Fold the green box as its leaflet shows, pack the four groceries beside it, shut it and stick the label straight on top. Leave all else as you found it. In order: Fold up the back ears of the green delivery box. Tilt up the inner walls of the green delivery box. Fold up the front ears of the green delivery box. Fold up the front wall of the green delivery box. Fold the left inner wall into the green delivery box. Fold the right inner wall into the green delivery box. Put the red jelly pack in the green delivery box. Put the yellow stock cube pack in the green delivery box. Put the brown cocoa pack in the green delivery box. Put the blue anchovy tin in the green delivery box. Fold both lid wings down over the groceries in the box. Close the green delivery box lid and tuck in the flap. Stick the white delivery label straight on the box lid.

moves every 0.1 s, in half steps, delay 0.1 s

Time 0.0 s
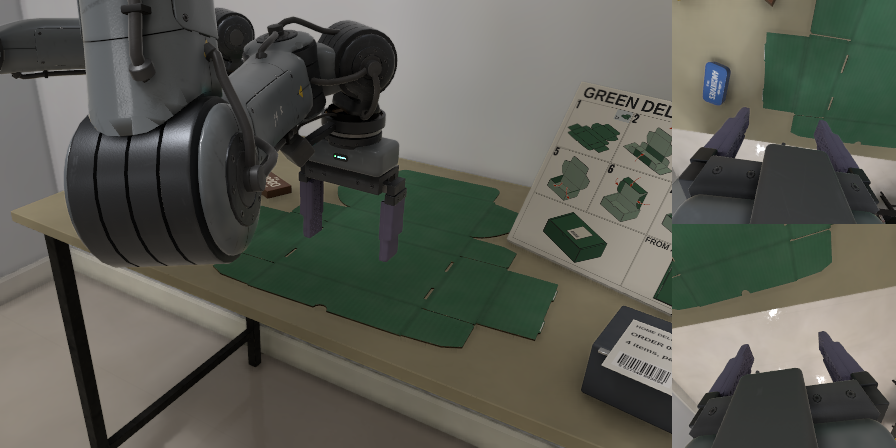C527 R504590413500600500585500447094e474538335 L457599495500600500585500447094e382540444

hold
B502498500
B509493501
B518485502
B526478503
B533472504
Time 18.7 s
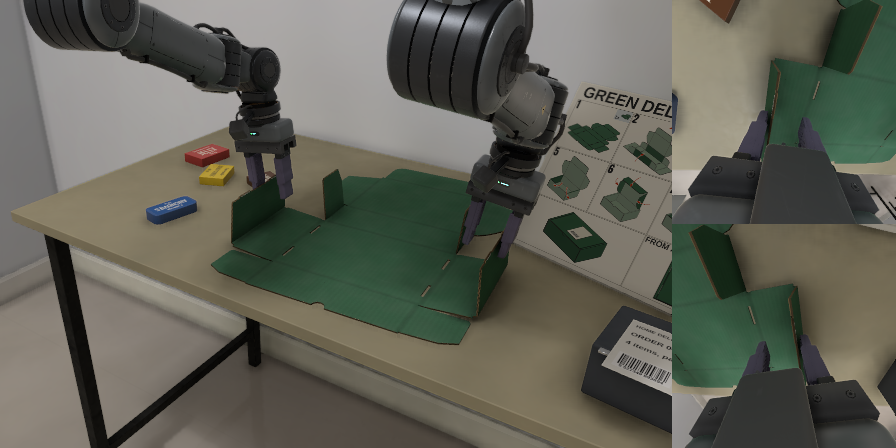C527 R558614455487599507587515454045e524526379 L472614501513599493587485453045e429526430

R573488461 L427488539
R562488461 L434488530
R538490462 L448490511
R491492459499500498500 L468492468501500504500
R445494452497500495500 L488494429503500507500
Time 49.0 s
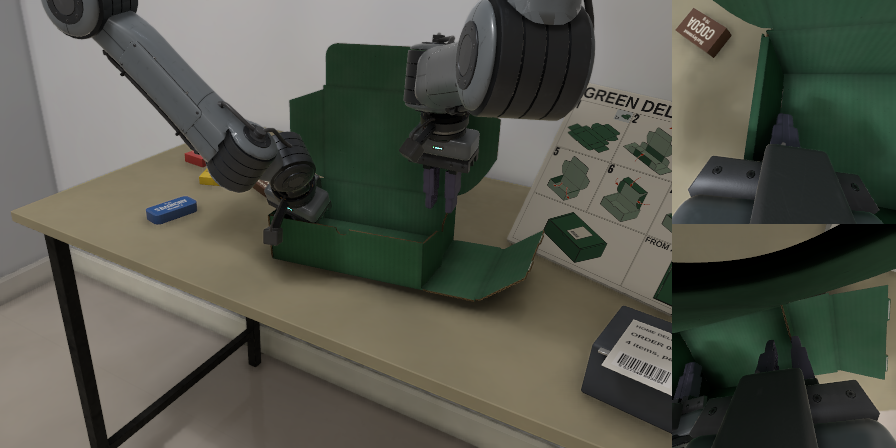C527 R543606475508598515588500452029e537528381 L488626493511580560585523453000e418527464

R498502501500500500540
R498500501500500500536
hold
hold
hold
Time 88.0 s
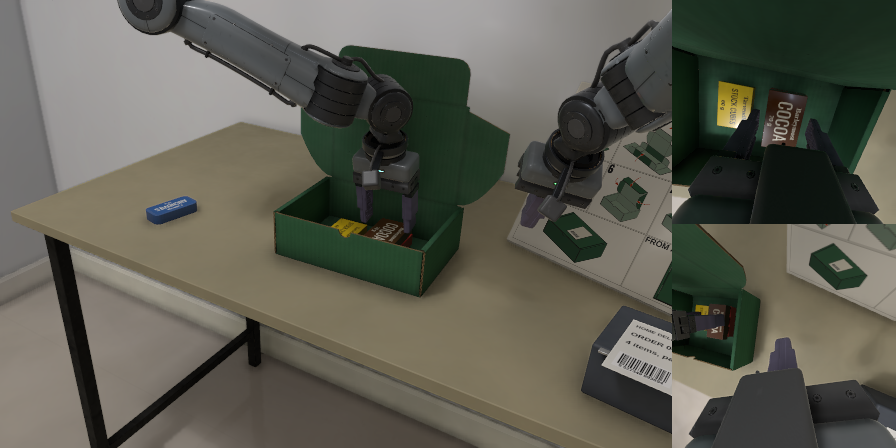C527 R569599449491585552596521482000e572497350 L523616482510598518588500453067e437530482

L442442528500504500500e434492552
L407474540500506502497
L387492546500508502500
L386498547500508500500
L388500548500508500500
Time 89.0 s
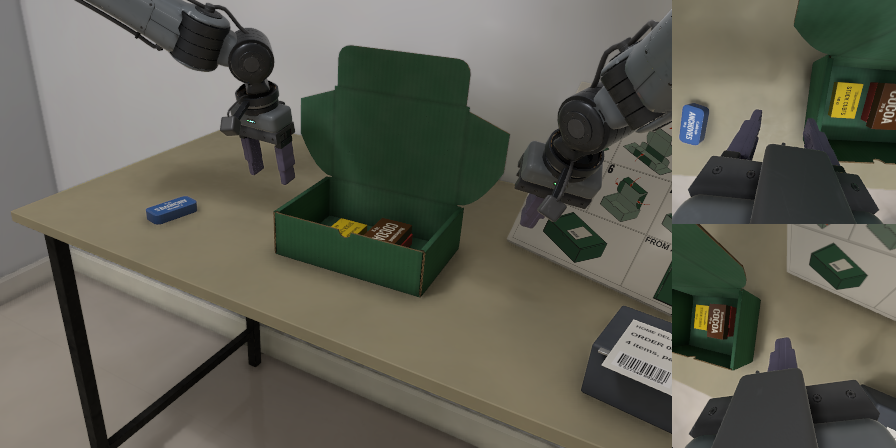C527 R569599449491585552596521483000e572497351 L470606503512598516581500441061e386511492

L386524529500510500500
L385526527500512500500
L385526525500512500500
L387524525500510500500
L402522522500508500500
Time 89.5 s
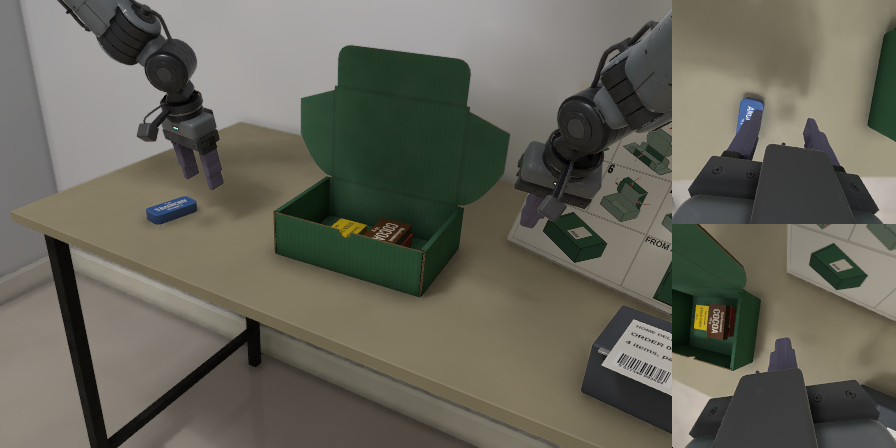C527 R569599450491585552596521483000e572497350 L438613511514598515574500433061e370493499

L424518517500508500500
L459510509
L487504503
L500500500
hold
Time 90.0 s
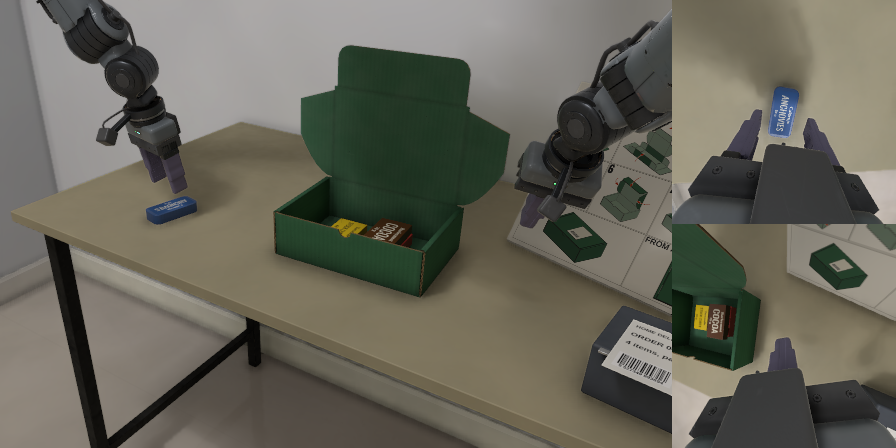C527 R569599449491585552596521482000e572497350 L424616514515598514571499430061e367486503

hold
hold
L500528500500500500497
L500554500
L503554497
L502542500
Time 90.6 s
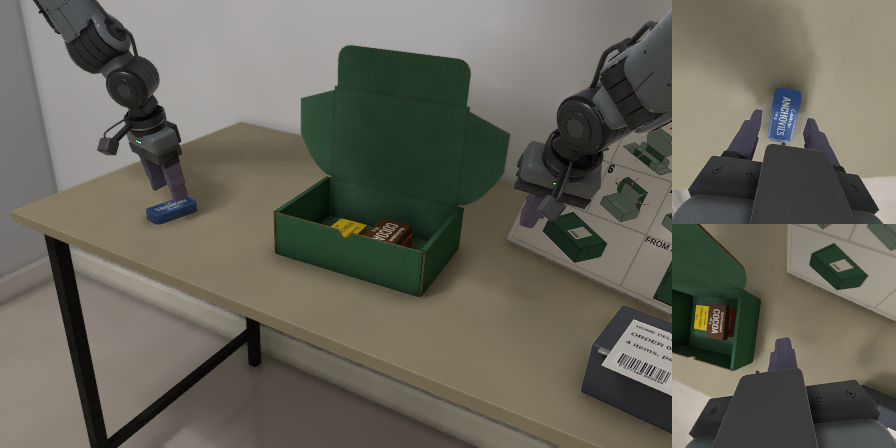C527 R569599450491585552596521482000e572497350 L424622514515598514571499430061e369491501

L500530500
L498522500500500500497
hold
L500502500500500500497
hold
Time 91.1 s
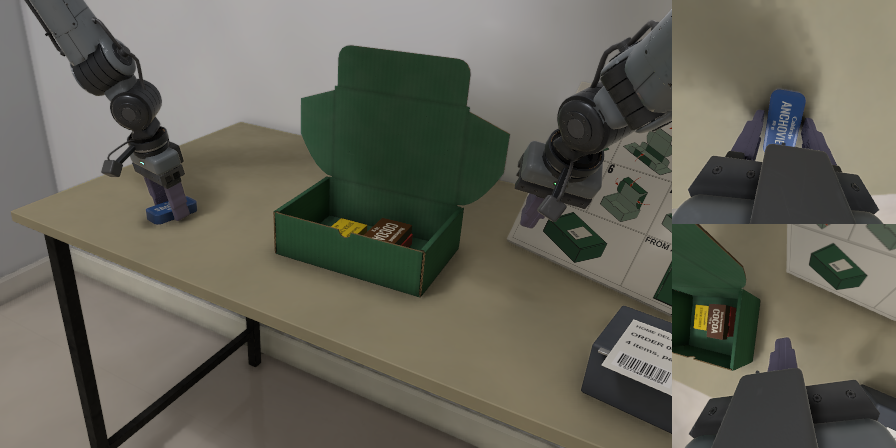C527 R569599449491585552596521482000e572497350 L424630514515598514571499430055e373497498

L500500500500500500497
hold
L500500500500500500497
hold
L500500500500500500497
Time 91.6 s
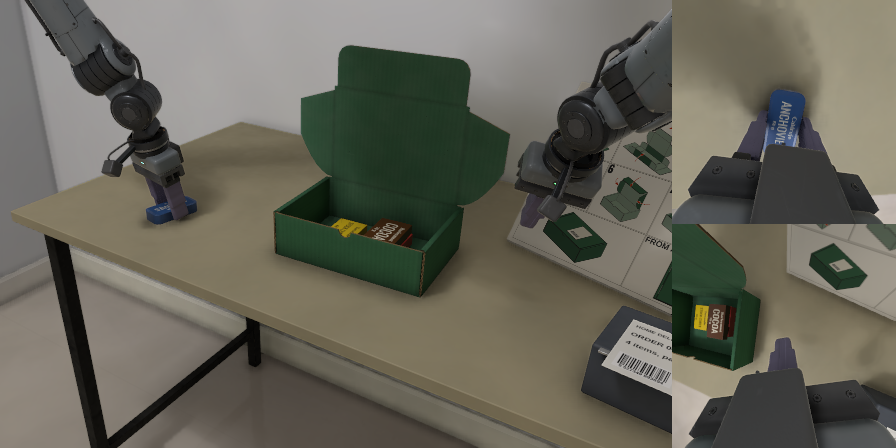C527 R569599450491585552596521482000e572497350 L424630514515598514571499430046e373497498

hold
L500500500500500500497
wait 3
L500476500e491482514
L502452500
L516436500500498500500
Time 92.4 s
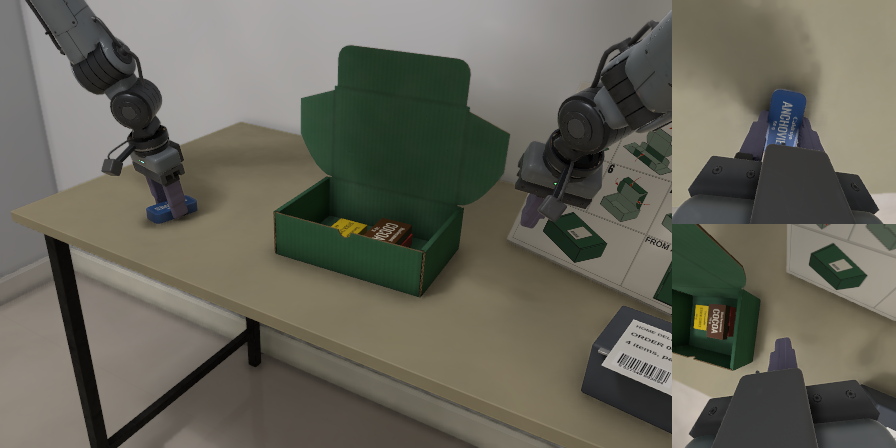C527 R569599449491585551596521482000e572497350 L424628514515598514571499430043e372495499

L539432493500496500500
L567448485500494500500
L587468481500492500500
L598476478500490500500
L597478479500490500500
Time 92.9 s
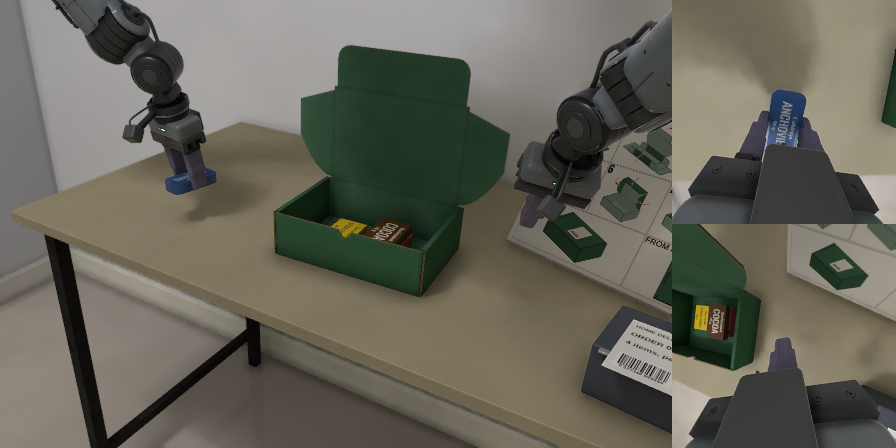C527 R569599450491585552596521482000e571497351 L437613511514598515574500433043e369492500

L595478479500492500500
L595480479500492500500
L596482475500492500500
L596484475500490500500e556556488
L595486473500490500500
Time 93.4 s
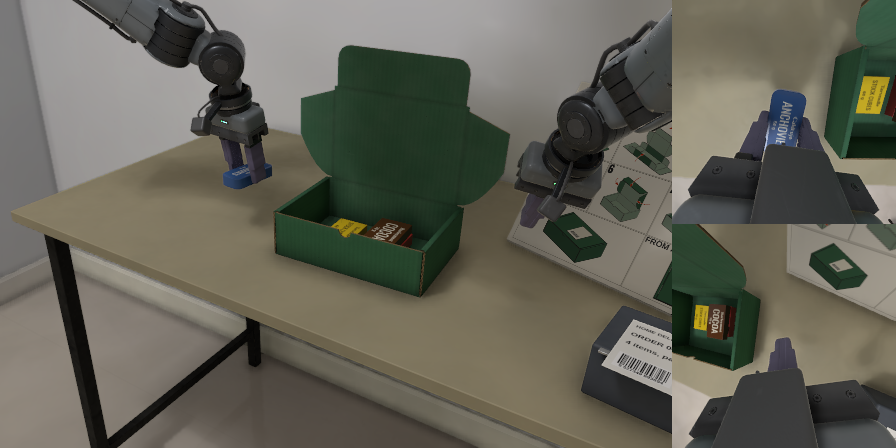C527 R569599450491585552596521482000e571497351 L464607505512598516580500440043e381506492

L595490473500490500500
L594494468500490500500
L594498466500490500500
L592504466500492500500
L586516467500492500500
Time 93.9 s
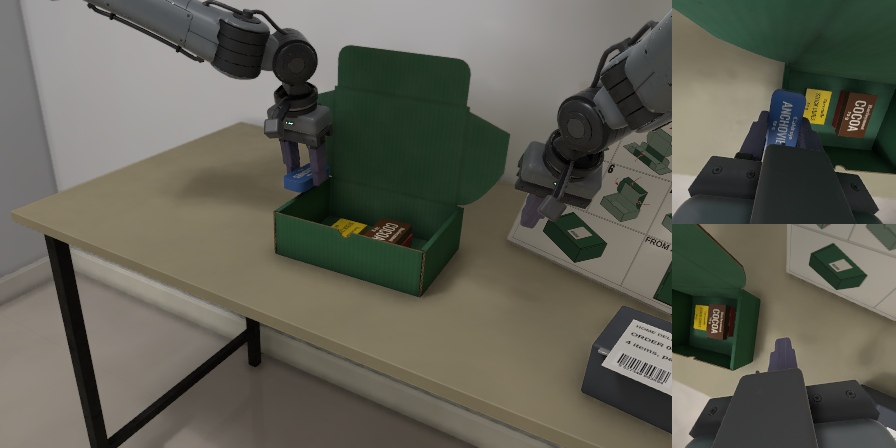C527 R569599449491585552596521482000e572497350 L491605497511598517585500448043e402521492

L559544477500494500500
L532570487500496498500
L510572494
L500560498500500500500
L498540501
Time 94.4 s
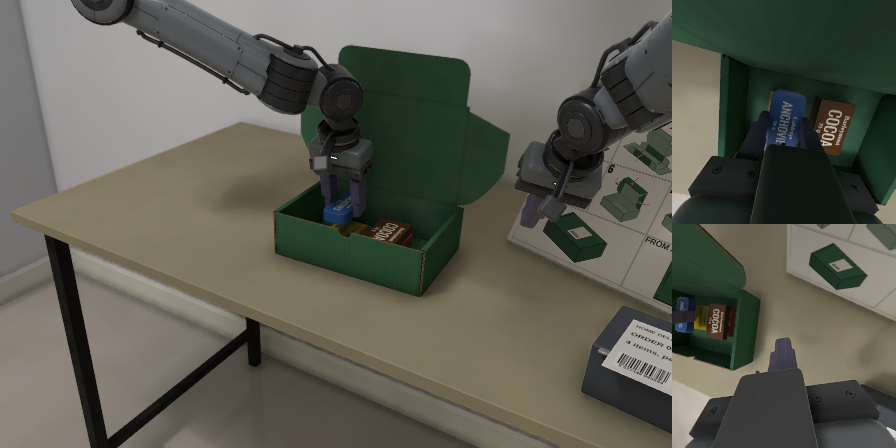C527 R569599449491585551596521482000e572497350 L505618491510598518588500452043e419527486

L500524502500500500512
hold
L500502500
hold
hold
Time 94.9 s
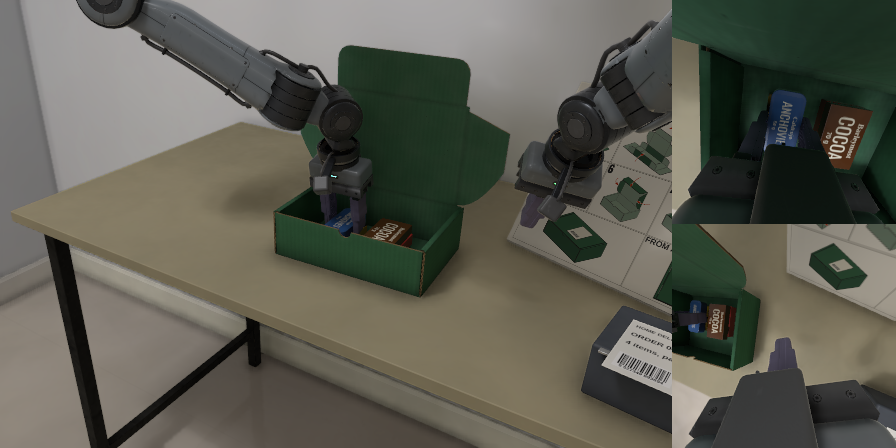C527 R569599450491585552596521482000e572497350 L505624491510598518588500452051e422528484

hold
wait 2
L500464500
L500426500
L495412503e470490542
L488410507
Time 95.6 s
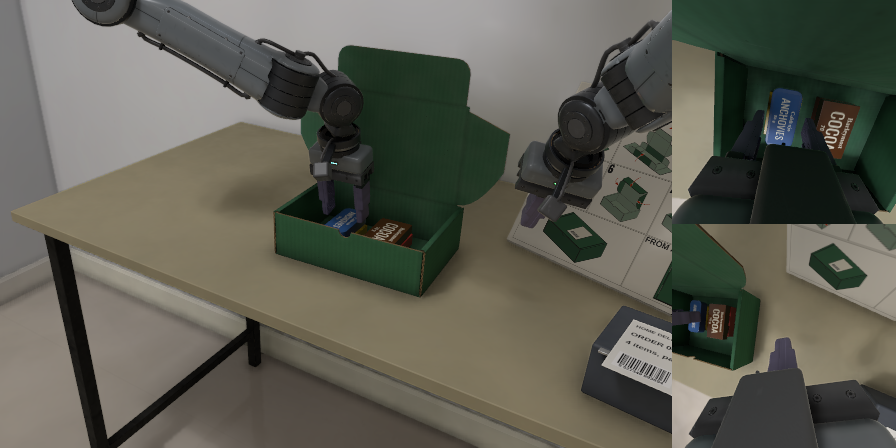C527 R569599449491585552596521482000e572497350 L505616491510598518588500452055e418527486

L474410516
L460418522
L470450516
hold
hold
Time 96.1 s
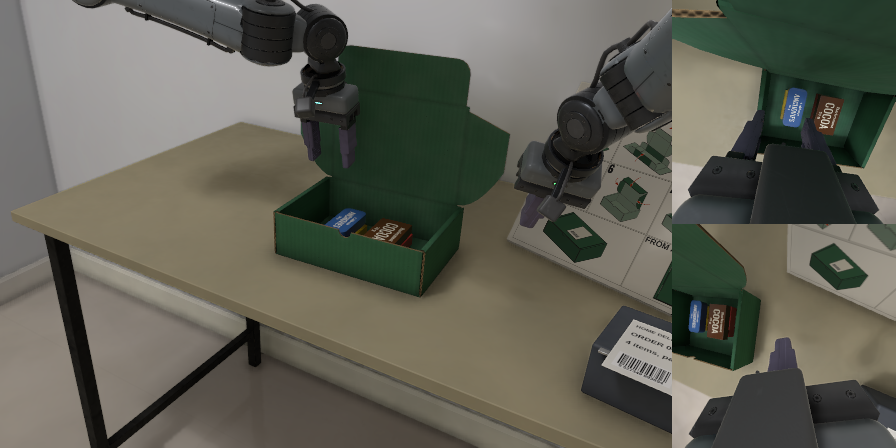C527 R569599450491585552596521483000e572497351 L498595495510598518588500452055e410523501

L502500500
hold
hold
B497498505
B489491519
